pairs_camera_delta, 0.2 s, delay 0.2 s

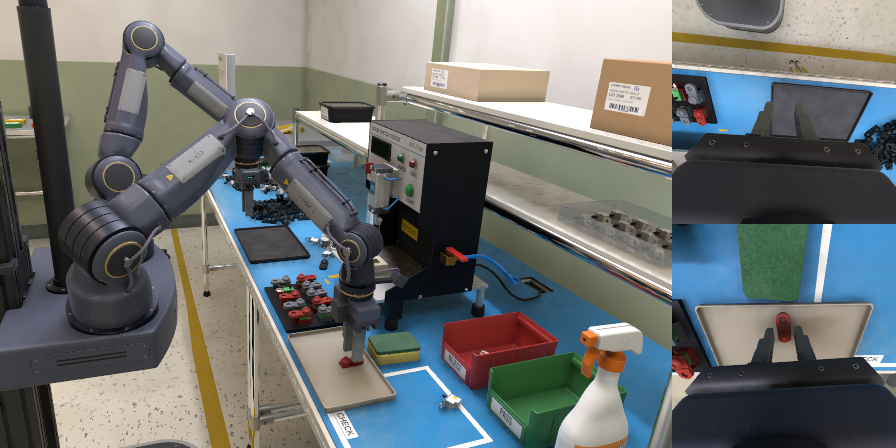R 33 247 1056, -5 94 34, 41 33 -85, 28. L -241 -40 1469, -4 94 34, -34 -33 88, 30. Base. Camera 622, 5 -94 -34

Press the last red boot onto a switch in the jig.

R: position x=-1 y=+16 z=+6 rotation rx=+0.0 ry=+0.0 rz=+0.0 grip=-28 | L: position x=+0 y=+0 z=+0 | base forward=+0 left=+0 turn_left=+0.0
